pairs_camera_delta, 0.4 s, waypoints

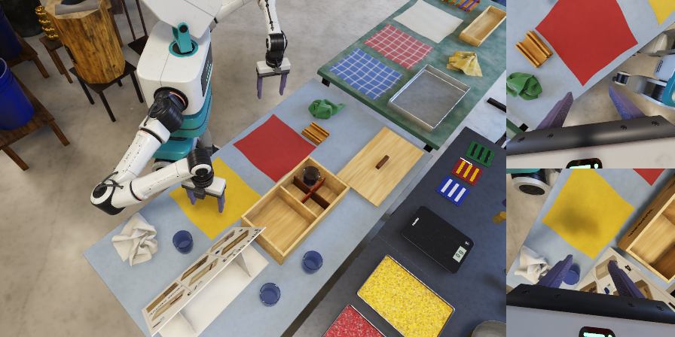R -155 122 1134, -3 54 84, 96 26 -13, 88. L 75 -329 1461, -4 55 84, -97 19 -17, 88. Base. Camera 1211, 4 -54 -84

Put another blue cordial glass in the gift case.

R: position x=-68 y=+65 z=-19 rotation rx=-0.9 ry=+14.8 rz=+23.3 | L: position x=+0 y=+0 z=+0 rotation rx=+0.0 ry=+0.0 rz=+0.0
